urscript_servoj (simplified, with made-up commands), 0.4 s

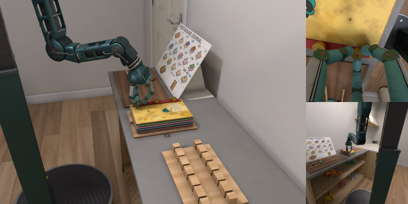R joints 45 1 103 8 -64 168, 353 -254 77, 0 0 -100, -83 56 0, 20, tips 0 -17 151, 15 9 152, -18 10 153. Torso joints 785. Base. Camera -73 -1148 630, 42 76 -49, 88 -48 0
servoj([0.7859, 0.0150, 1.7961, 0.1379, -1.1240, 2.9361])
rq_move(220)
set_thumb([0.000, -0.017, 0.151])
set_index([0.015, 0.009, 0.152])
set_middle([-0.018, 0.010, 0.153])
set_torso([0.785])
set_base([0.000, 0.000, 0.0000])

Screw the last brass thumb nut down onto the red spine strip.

servoj([0.7839, 0.0148, 1.7977, 0.1344, -1.1240, 2.9411])
rq_move(202)
set_thumb([0.000, -0.023, 0.151])
set_index([0.021, 0.012, 0.151])
set_middle([-0.023, 0.013, 0.152])
set_base([0.000, 0.000, 0.0003])
